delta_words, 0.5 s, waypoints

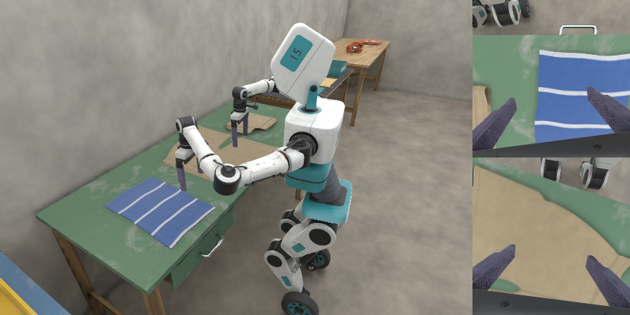R 7 739 1391, 0 100 0, -41 0 -91, 128. L -204 730 1015, 0 100 0, -41 0 -91, 128. Base. Camera 1681, -1 52 85, 100 2 0

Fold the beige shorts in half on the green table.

R right 56 up 45 away 169 tipaway 3 cw 4 tipleft 5 L right 0
